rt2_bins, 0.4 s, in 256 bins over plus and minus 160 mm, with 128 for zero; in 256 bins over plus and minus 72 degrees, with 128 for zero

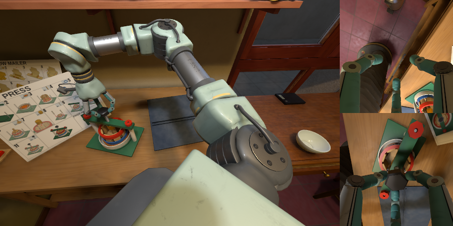R 537 -159 211, 0 0 -100, 38 -92 0, 39, tips 0 -27 146, 23 15 146, -25 12 145. L 473 296 218, 0 0 -100, 98 18 0, 60, tips 0 38 147, 33 -19 147, -33 -19 146. Base. Head -49 46. Camera 80 -60 586, 45 -53 -72, -76 -65 0

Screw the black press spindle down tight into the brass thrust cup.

0 128 128 128 129 128 108 213 128 137 122 117 121 118 139 122 119 128 128 128 128 128 128 147 128 128 128 128 128 128 128 128 128 128 128 128 128 128
